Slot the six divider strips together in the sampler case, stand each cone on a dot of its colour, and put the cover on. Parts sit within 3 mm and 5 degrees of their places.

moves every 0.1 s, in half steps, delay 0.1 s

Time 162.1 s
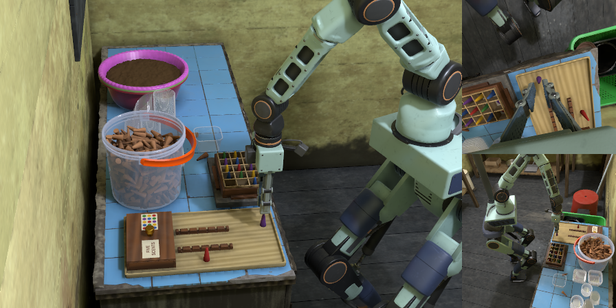C533 R531758593500600500514500401020e575615571

hold
hold
R502508500
R502516500
R502520500
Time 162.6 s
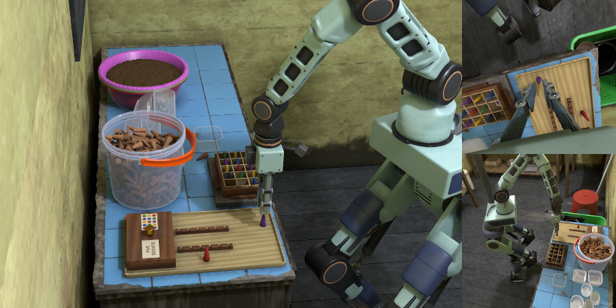C533 R531759593500600500514500401020e575615572

R500520500
R500516500
R500510500
R500504500
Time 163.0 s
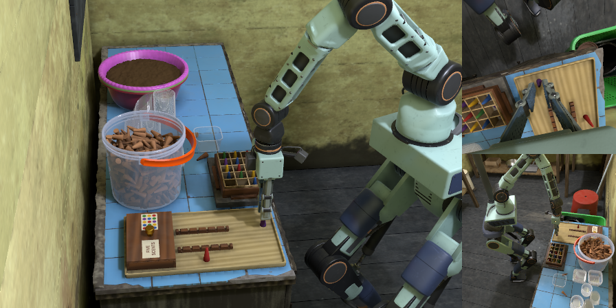C533 R532763593500600500514500401020e572618572

R500502500
hold
R500500500500502500487
hold
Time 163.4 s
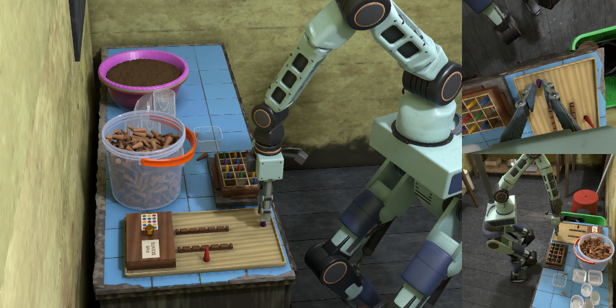C533 R531764593500600500514500401020e571618572

R500500500500500500500
hold
R500496500
R500476500
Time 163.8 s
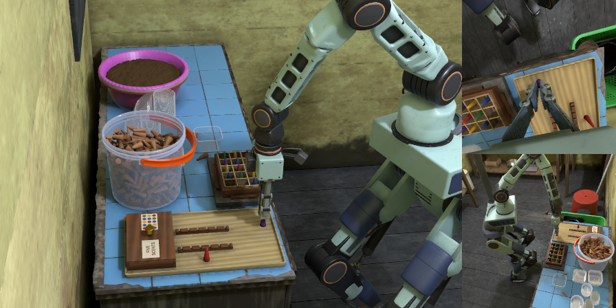C533 R531764593500600500513500401007e571618572

R498454502500500500497e532476492
R492442518
R484444540
R474462566
